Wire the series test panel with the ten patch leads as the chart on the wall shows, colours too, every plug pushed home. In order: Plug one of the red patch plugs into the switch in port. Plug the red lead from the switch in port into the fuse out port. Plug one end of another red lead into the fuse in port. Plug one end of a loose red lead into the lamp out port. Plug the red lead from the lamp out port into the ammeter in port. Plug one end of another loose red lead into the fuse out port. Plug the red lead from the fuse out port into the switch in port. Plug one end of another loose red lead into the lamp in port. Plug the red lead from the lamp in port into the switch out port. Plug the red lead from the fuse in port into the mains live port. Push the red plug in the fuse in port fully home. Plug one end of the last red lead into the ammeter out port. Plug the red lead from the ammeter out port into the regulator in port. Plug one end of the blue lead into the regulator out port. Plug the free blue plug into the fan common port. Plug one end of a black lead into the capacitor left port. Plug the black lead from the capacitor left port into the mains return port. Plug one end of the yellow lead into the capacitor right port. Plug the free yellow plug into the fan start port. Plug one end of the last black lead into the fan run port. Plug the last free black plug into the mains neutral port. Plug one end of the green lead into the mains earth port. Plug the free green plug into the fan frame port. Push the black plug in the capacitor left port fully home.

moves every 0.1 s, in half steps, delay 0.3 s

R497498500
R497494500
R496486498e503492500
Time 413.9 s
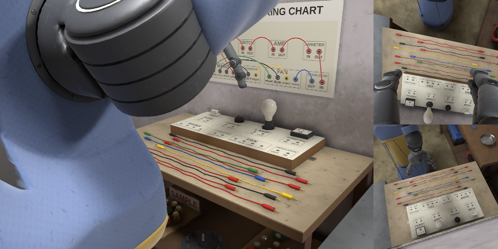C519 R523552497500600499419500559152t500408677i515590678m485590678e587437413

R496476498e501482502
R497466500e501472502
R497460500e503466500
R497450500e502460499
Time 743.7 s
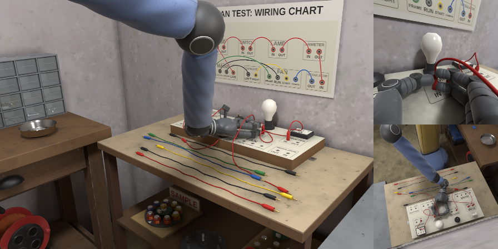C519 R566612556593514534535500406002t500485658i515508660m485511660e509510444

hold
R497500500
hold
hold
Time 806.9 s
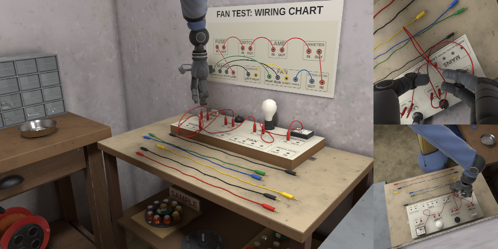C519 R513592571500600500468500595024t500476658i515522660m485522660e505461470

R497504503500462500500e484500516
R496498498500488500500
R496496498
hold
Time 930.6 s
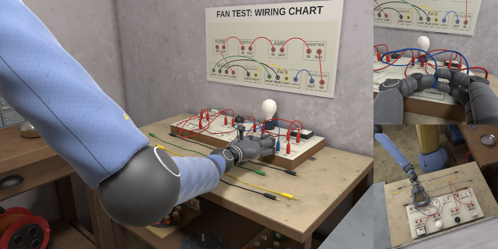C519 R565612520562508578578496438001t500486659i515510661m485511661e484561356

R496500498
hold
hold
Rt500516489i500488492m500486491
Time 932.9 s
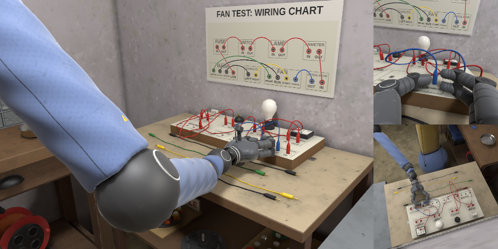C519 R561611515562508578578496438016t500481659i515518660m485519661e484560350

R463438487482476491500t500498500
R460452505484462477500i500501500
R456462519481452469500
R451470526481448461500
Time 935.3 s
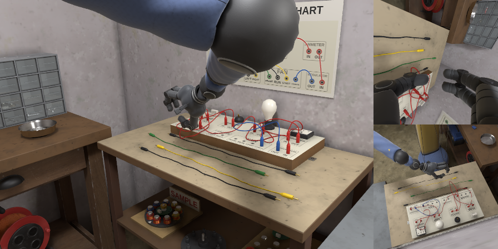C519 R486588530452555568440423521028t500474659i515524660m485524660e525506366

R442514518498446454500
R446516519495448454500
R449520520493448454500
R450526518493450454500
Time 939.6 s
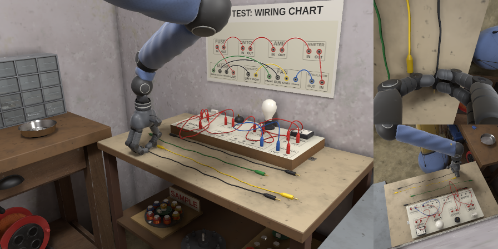C519 R457627540495599510433504426003t500486657i515511658m485513659e513500446

hold
hold
Rt500515490i500487494m500486493
hold
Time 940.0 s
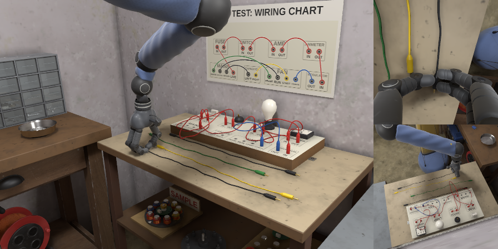C519 R457627540495599510433504426003t500487657i515511658m485512659e513500446

hold
hold
hold
hold
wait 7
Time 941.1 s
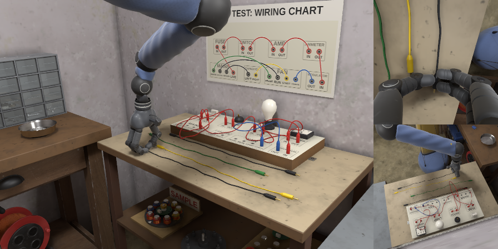C519 R457627540495599510433504426002t500487658i515511659m485512660e513500446

hold
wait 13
R497496500
R497486500
R497474500t500515491i500488494m500486493
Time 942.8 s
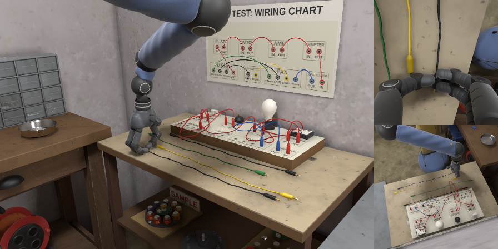C519 R457627540495599510433504426002t500487658i515511659m485512660e513500446

R498462501501500502500t500511494i500491496m500489495
R504442505502510509500e519472482
R511424509501522517500t500512493
R524414516504532530500t500513492i500490495m500488494
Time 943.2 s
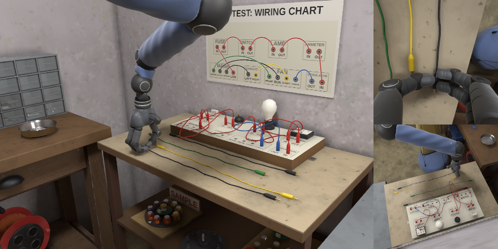C519 R457625540495599510433504426002t500487658i515510659m485512660e513498445

R537416519508540540500t500515491i500488494m500487493
R544424515509544545500t500516490i500487493m500485492
R546436514511544548500t500517489i500486492m500484491
R549446511514546548500
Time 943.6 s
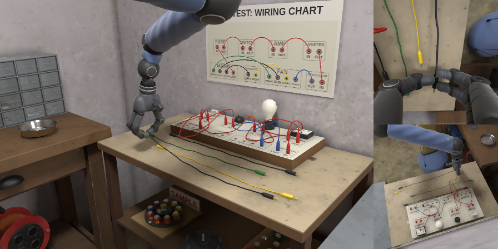C519 R461607543481597516420493440002t500487659i515510660m485512660e521493432

R552452509516548547500
R554460505516548547500
R555466501517546548500e502542391
R553472498517546548500
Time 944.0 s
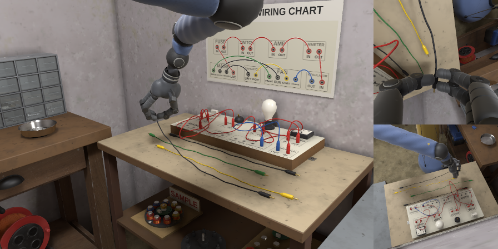C519 R471593547457584534411467469002t500487659i515510660m485512661e526498410

R554478496516546550500
R555484493514546551500
R555488493512544552500
R553494495512544552500
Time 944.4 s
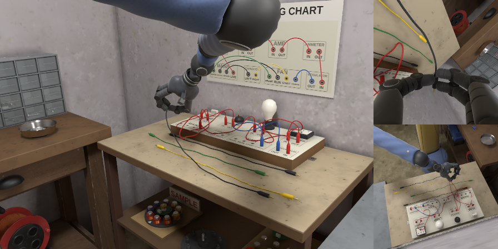C519 R483586548448562559421439495002t500487659i515510660m485512661e526507388

R550498494511542553500
R549500493509540555500
R549502493508540556500
R546506495505540559500
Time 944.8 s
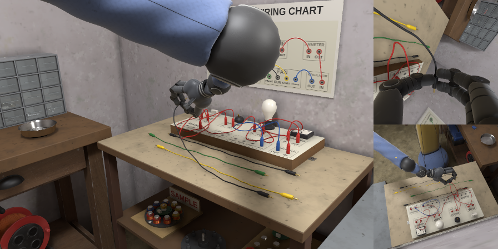C519 R494583548450540577447416510002t500487659i515510660m485512661e521517375

R543510495505538559500e450568469
R540512498503536560500e448568476
R538512499502536558500
R534516500500536560500
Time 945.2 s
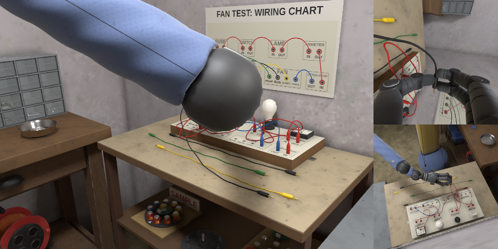C519 R507583547465517592497401517002t500487659i515510660m485512661e510534363

R530516501502534561500
R525516505502534561500
R524518506500536560500
R519520510502538558500
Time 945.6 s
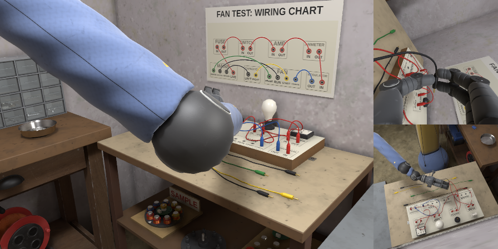C519 R516585547485505599544411512002t500487659i515510660m485512661e498548359

R515522511504540557500e422572513
R509522514506542557500e414574522
R506522516508544556500e402578535
R501526520511546551500e389582551
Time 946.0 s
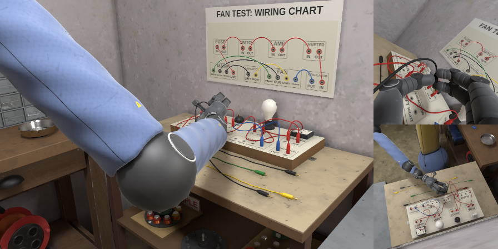C519 R523589549509503600580440495002t500487659i515510660m485512661e484563360

R498530523515548545500e382580565
R494534521514542538500
R493532516513534528500
R493530511510526518500
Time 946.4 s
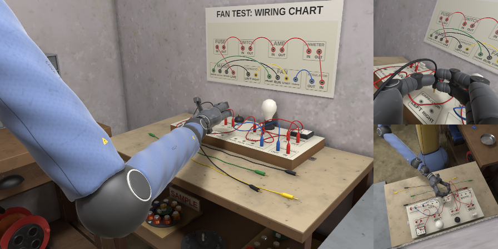C519 R525595553538506592591477465002t500487659i515510660m485512661e462579370

R494524505506516510500
R494518502502508506500i500487493m500485492
R496510501503504503500t500515491i500489494m500486493
R497504500t500513492i500490494m500488494
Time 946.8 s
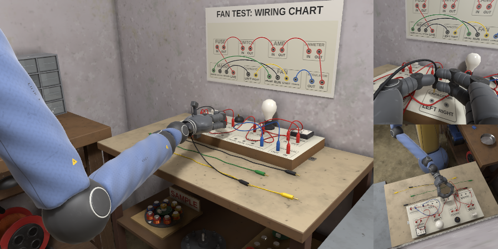C519 R526601556555507583583497445002t500487659i515510660m485512661e446587380

R496500501500502500500
hold
hold
hold
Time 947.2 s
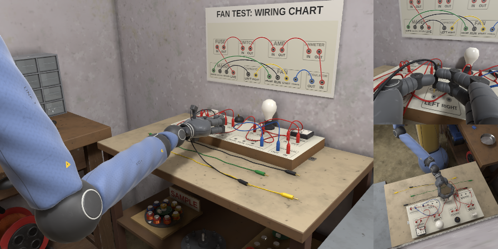C519 R526604556557507582582500443001t500487659i515510660m485512661e445588381

hold
hold
hold
hold
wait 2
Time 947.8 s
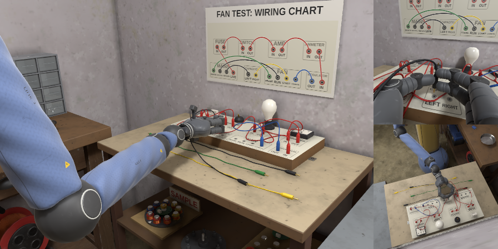C519 R525604557558507581582500442002t500487659i515510660m485512661e444588382

hold
R495502497497500497500
R493508495495500494500
R496508498
R500506500500500497500
R500504503
